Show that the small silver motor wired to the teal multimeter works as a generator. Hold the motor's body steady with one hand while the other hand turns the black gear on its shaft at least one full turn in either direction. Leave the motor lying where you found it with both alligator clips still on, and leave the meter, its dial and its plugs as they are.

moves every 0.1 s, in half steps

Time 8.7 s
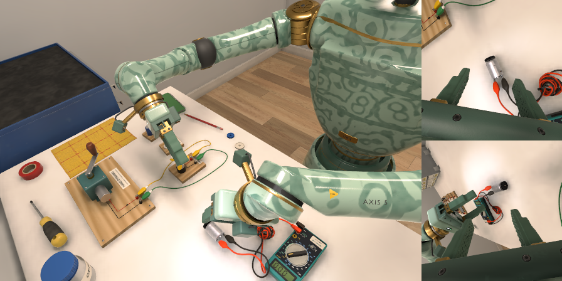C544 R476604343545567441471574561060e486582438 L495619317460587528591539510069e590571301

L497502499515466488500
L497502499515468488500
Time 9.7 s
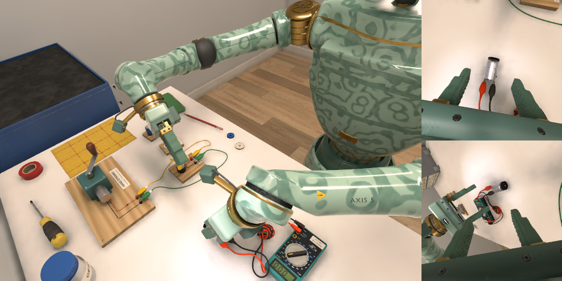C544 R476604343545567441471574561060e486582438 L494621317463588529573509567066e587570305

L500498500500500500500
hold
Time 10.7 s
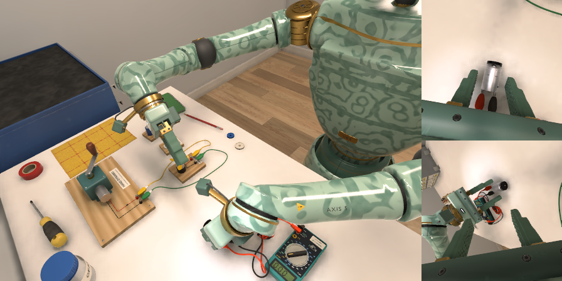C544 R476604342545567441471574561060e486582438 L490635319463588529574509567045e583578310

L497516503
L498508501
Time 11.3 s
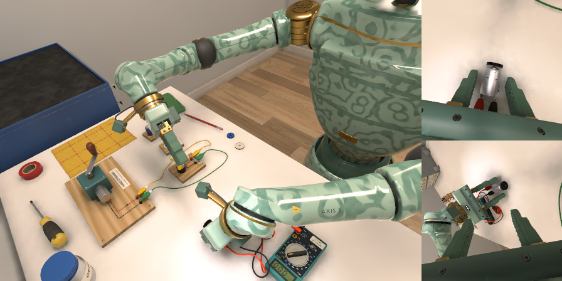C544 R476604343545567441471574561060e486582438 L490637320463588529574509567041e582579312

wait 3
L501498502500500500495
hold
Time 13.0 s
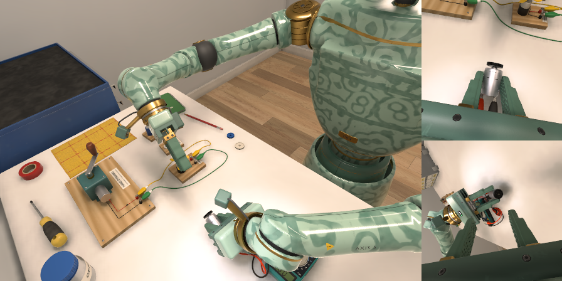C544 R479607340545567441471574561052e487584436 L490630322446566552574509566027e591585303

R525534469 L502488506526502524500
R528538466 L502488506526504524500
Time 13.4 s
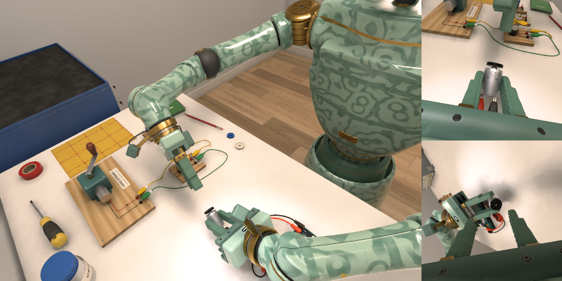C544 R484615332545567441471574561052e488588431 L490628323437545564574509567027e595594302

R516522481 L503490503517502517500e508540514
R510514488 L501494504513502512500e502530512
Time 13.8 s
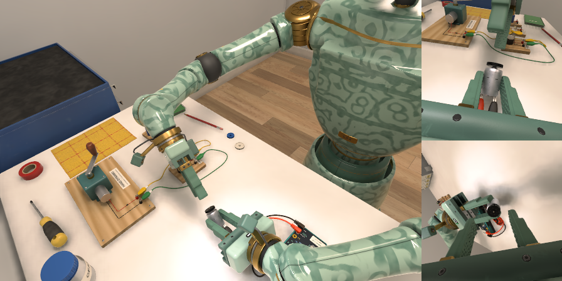C544 R486618330545567441471574561052e489590429 L491627323435535567574510567027e597601304

L503496501501500502500
hold
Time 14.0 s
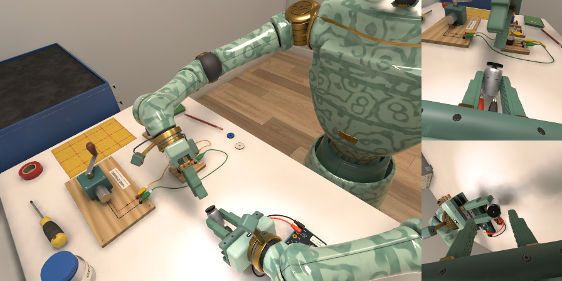C544 R486618330545567441471574561052e489590429 L491627323434534567574510567027e597601304

hold
R509508495503500501490 L500498500
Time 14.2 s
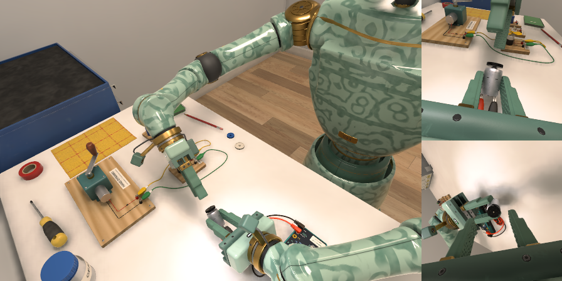C544 R486618330545567441471574561050e489590429 L491627323434534567574510567027e597601304

R515516490505500502500
R521524483506500504500
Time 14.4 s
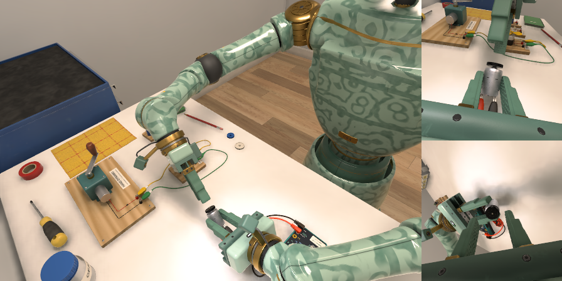C544 R487620329544568442471572563042e490591428 L491627323434534567574510567027e597601304

R520528479506500504500
R515522483
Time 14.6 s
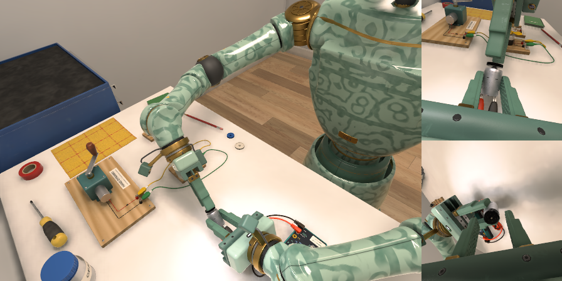C544 R490624326543570444470570564042e491591426 L491627323434534567574510567027e597601304

R511512489
R505506496
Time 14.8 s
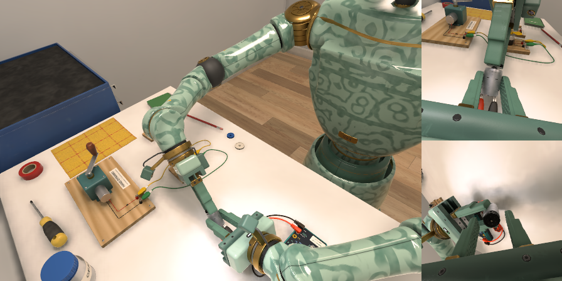C544 R491625325543570444469570564042e491592424 L491627323434534567574510567027e597601304

hold
hold
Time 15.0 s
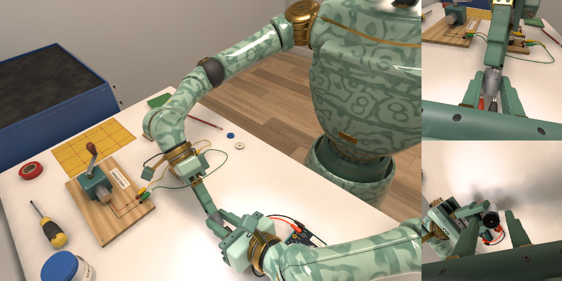C544 R491625325543570444469570564042e491592424 L491627323434534567574510567027e597601304

R501498502501500502480
hold
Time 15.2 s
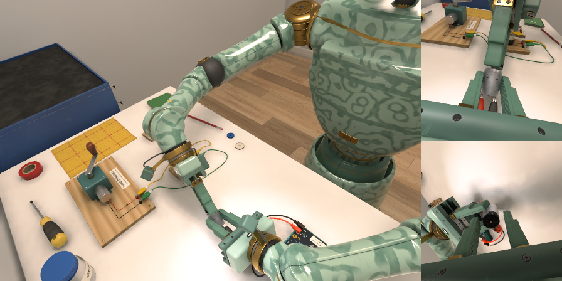C544 R491625325543571444469570565038e491592424 L491627323434534567574510567027e597601304

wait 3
R503498501500500500497
hold
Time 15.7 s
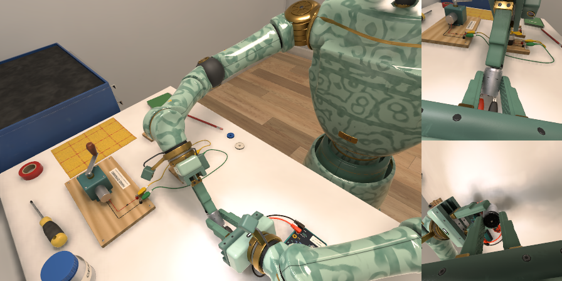C544 R491625325543571444469570565024e491592424 L491627323435534568574510567027e597601304

R500498500500498500497
hold
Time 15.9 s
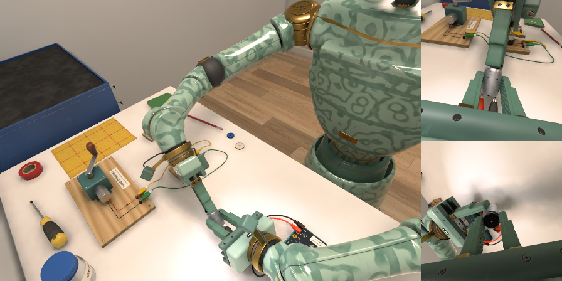C544 R491625325543571444469570564024e491592424 L491627323434534567574510567027e597601304

R503498501500500500500
R503498501
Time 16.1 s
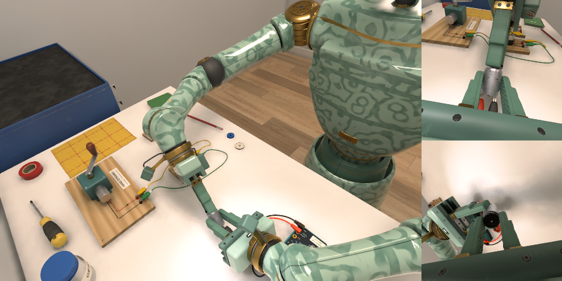C544 R491625325543571444469570564024e491592424 L491627323435534568574510567027e597601304

hold
R500498500501502497500
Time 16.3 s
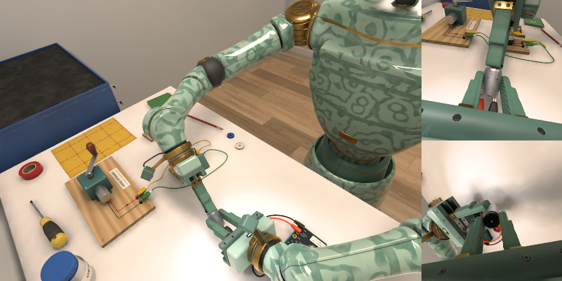C544 R491625325543571444469570565024e491592424 L491627323435534568574510567027e597601304

R500498500511518485500
R501498502521536471500e506508498
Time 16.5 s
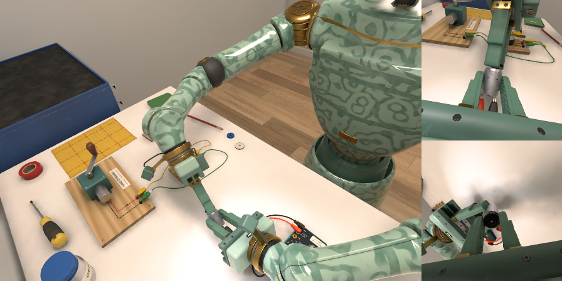C544 R491625325543571444481568571024e491592424 L491627323434534567574510567027e597601304

R501498502531554458500
R503498501540566448500
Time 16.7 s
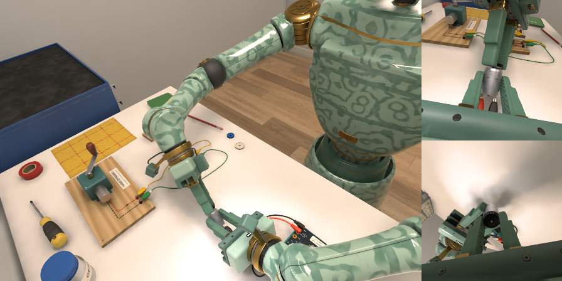C544 R491625325543571444509558581024e492593424 L491627323435534567574510567027e597600305

R503500501544572442500
R500498500542572441500
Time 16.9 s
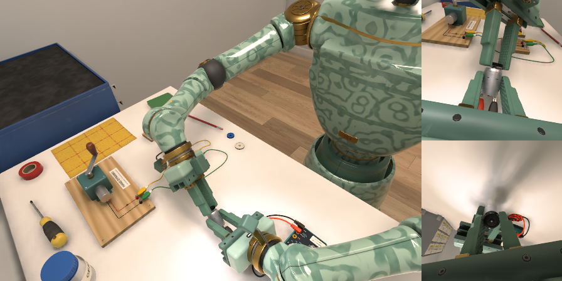C544 R491625325543571445534544583024e492593423 L491627323435534568574510567027e597601305

R501498502542574441500
R501498502544572442500
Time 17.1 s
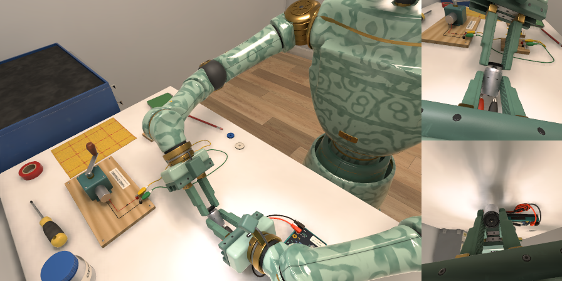C544 R491625325543571444569513571025e492594423 L491627323435534568574510566027e597601305

R501498502544572442500
R500498500544574442500e506514498
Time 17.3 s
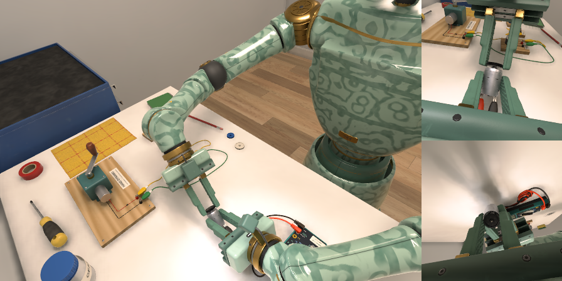C544 R491625325544571444586485549025e493594423 L491627323435534568574510566027e597601305

R502500499542574443500
R502500499542572443500
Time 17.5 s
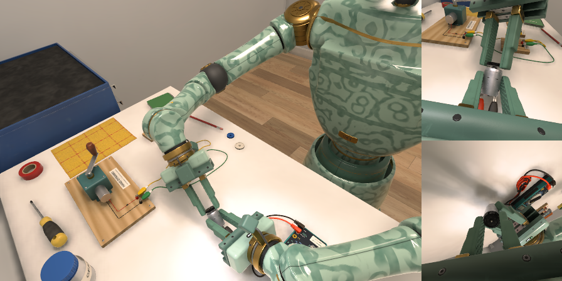C544 R491625325543570444590460520025e493596423 L491627323435534568574510566027e597601304

R501498502544574442500
R501498502546574442500
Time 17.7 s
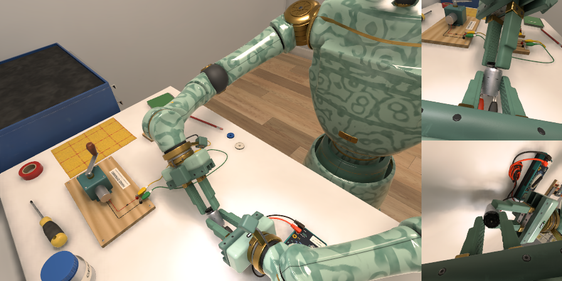C544 R491625325543571444584445496025e494597422 L491627323435534568574510567027e597601304

R503500501546574442500
R502500499544574442500
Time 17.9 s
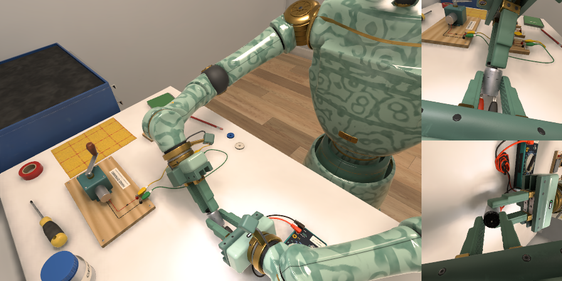C544 R491625325543571444558431457025e494598422 L491627323435534568574510567027e597601304

R503500501542572443500
R501498502544572442500
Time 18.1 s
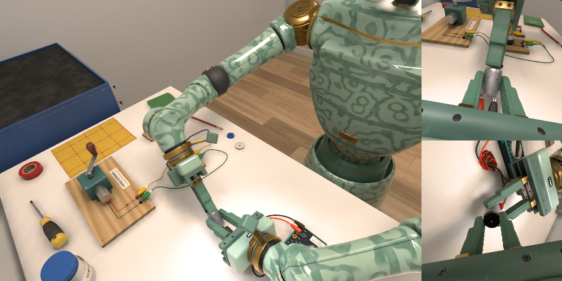C544 R491625325543571444527430433025e495599422 L491627323435534568574510567027e597601304

R503498501544572442500
R503500501544572442500e510514492
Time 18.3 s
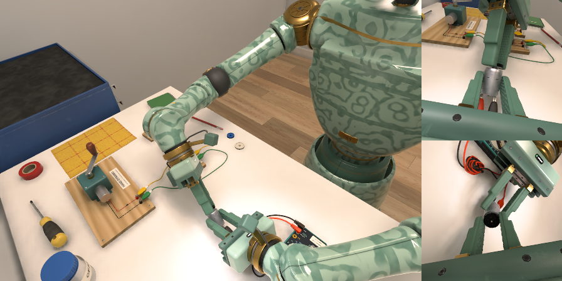C544 R491625325543571444492441419025e495599422 L491627323435534568574510566027e597601304

R503500501544572440500
R502498499544572440500
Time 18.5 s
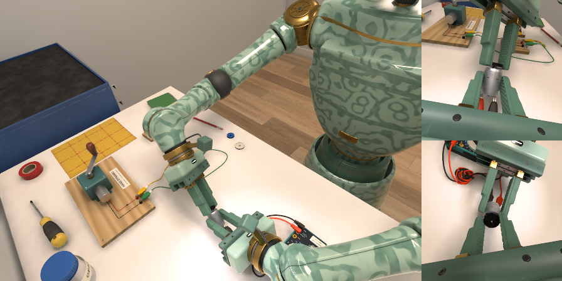C544 R491625325543571444458461418025e496601421 L491627323435534568574510566027e597601304

R502498499544574442500
R503498501544572442500
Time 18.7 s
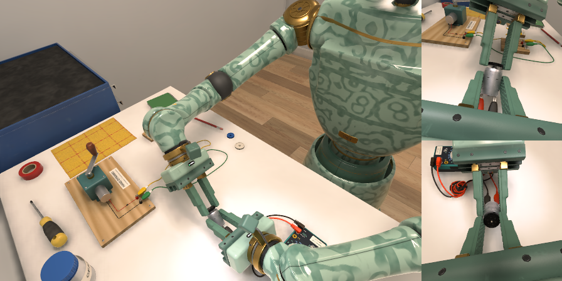C544 R491625325543571444431486429025e497602420 L491627323435534568574510566027e597601304

R501498502544572440500
R501500502544574440500
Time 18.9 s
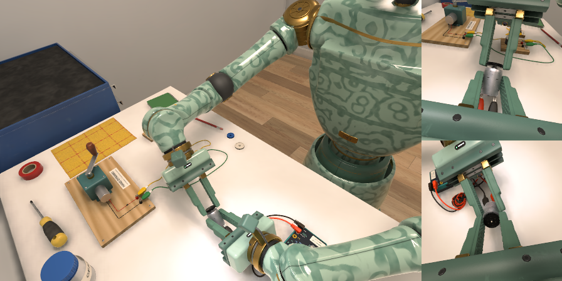C544 R491625325544571444414514450025e498603419 L491627323435534568574510566027e597601304

R502500499544574442500
R503498501544574442500e513516489
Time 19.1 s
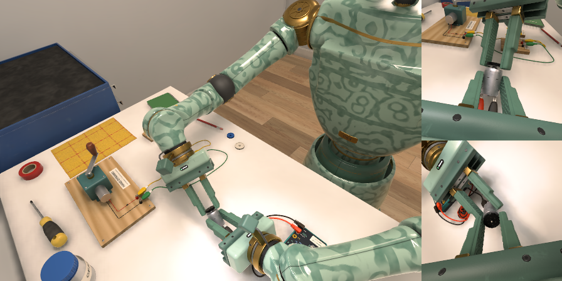C544 R491625325543571444410539480025e499604418 L491627323435534568574510567027e597601304

R501498502544574442500
R500500500543570445500
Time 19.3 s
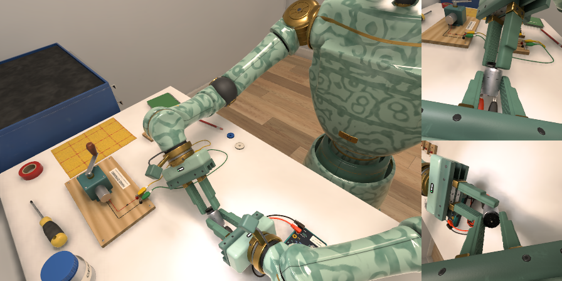C544 R491625325543571444416554504025e500606417 L491627323435534568574510566027e597601304

R500500500535560452500
R501500502527546464512
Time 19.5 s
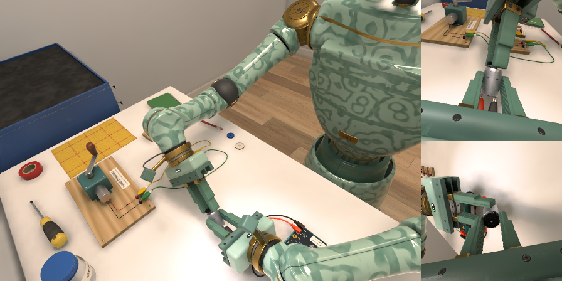C544 R491625325544570444436568535025e501606416 L491627323435534568574510567027e597601304

R503498501514524482500
R502498499505508496500
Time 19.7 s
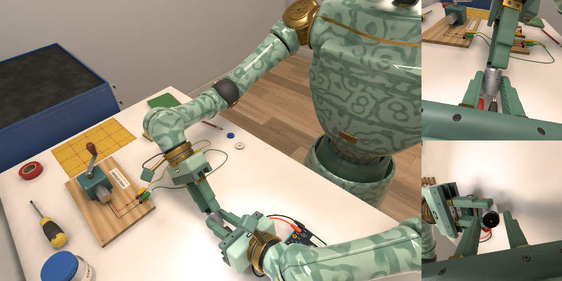C544 R491625325543571444441569542037e501607416 L491627323434534567574510567027e597601304

hold
R501498502500500500500
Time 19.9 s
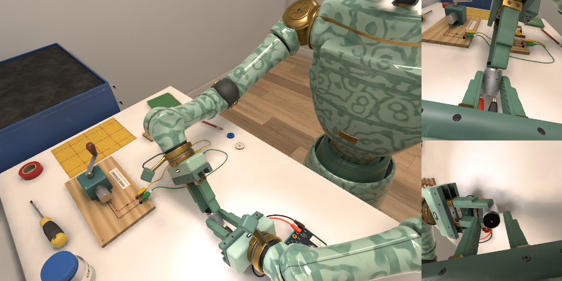C544 R491625325543571444442569543037e502607416 L491627323434534567574510567027e597601304

hold
hold
hold
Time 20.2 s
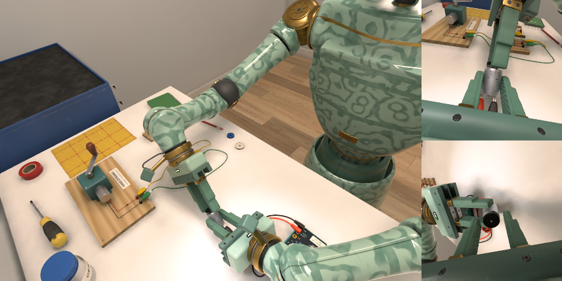C544 R491625325543571444442569543037e501607416 L491627323434534567574510567027e597601304

R500500500489482515500
R501498502477462530500
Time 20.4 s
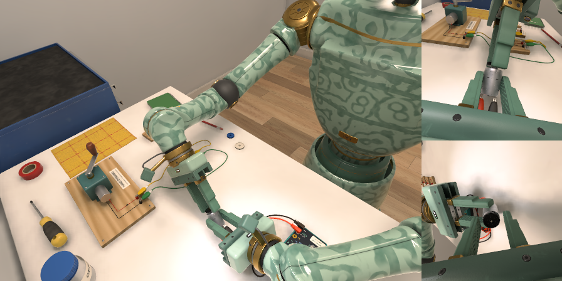C544 R491625325543571444440569541037e501607416 L491627323434534567574510567027e597601304

R501498502467446543500
R502498499462436551500
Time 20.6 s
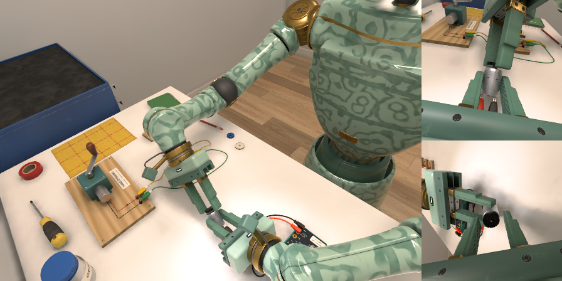C544 R491625325543571444422560516037e500606417 L491627323434534567574510567027e597601304

R502498499465442548500
R501498502473454536500
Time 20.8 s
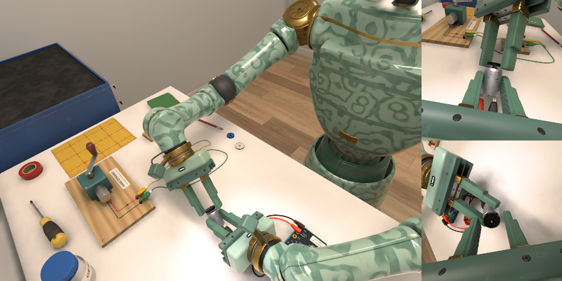C544 R491625325543571444413549494037e499605418 L491627323434534567574510567027e597601304

R501498502484474521500
hold
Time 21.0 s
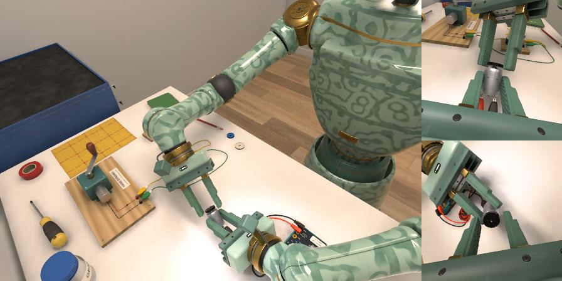C544 R491625325543571444410536476037e499604418 L491627323434534567574510567027e597601304

hold
R500498500500500500485
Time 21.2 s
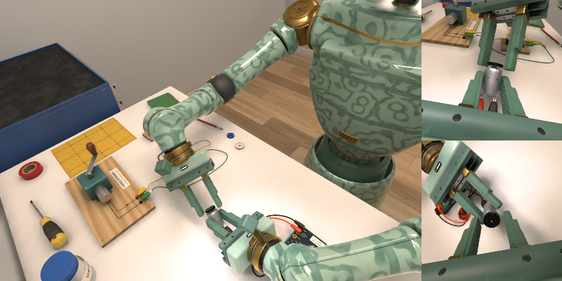C544 R491625325543571444410536476037e499604418 L491627323434534567574510567027e597601304

hold
hold
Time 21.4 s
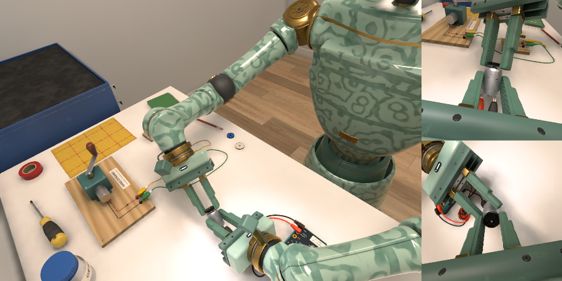C544 R491625325543571444410536476025e499604418 L491627323434534567574510567027e597601304

R503498501
R503498501500500500497
hold
R501498502500500500497
R501498502500500500497
R501498502500500500497
R502498499501504497497
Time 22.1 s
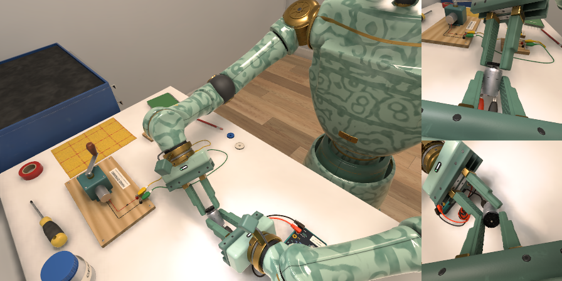C544 R491625325543571444410536476025e499604418 L491627323434534568574510567027e597601304

R502498499509518486497
R501498502521534471500
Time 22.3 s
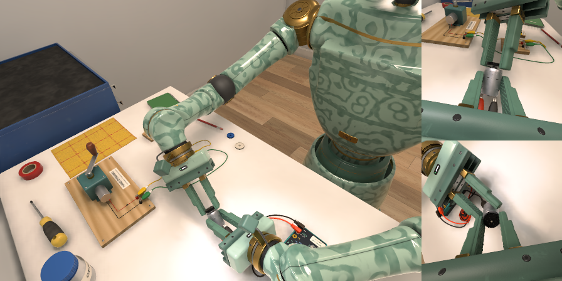C544 R491625325543571444410540482025e499604418 L491627323434534568574510567027e597601304

R501498502533554457500e511512489
R500498500538564449500
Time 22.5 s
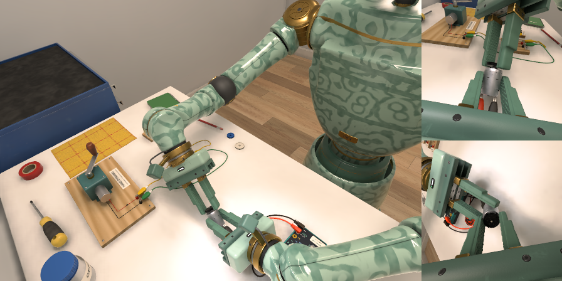C544 R491625325543571444417555505025e500605417 L491627323434534568574510567027e597601304

R502500499534558455500
R501500502528546466518
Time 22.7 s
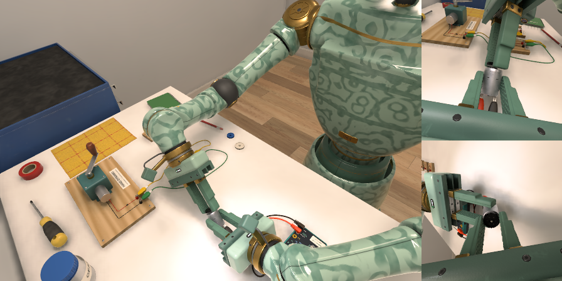C544 R491625325544571444428565526025e501607416 L491627323434534567574510567027e597601304

R501498502516526481500
hold
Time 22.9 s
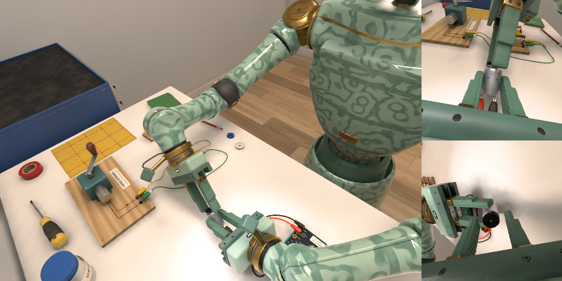C544 R491625325543571444441569543043e501607416 L491627323434534567574510567027e597601304

hold
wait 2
R495488508500500500510
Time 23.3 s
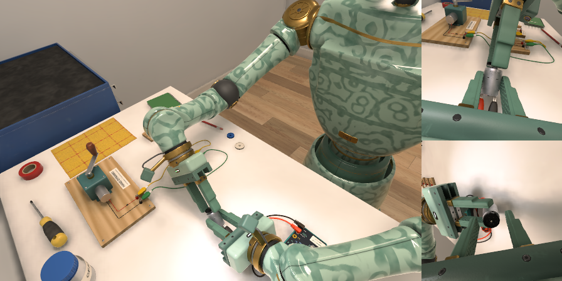C544 R491625325543571444442569543043e501607416 L491627323434534567574510567027e597601304

R487476518 L501498502499500498500
R479460529 L501500502496500495500
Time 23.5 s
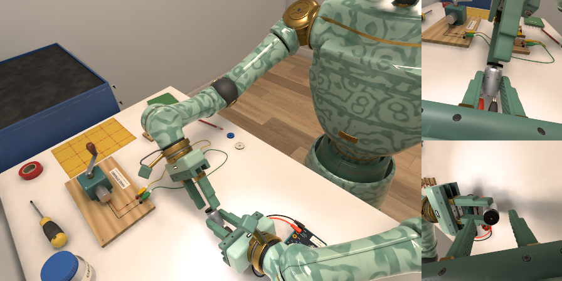C544 R489623327543571444442569543053e500606417 L491627323435535567574510567027e597601304

R473448540 L500502500490500491500
R465440548 L499504498484498487500
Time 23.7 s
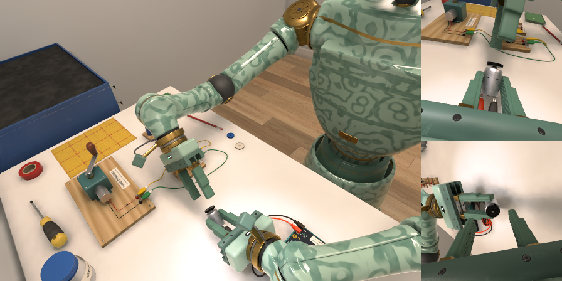C544 R486618331543571444442569543053e498603420 L491627323436539566574509566027e596599304

R462434551 L499506498478498481500
R464436550 L501508497475498480500
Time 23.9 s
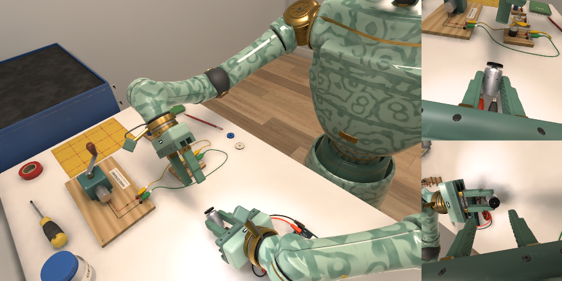C544 R482610336543571444442569543053e494599423 L490628323438548562574510566027e595596303

R468442544 L501506497475498480500
R474456533 L500508496474498478500
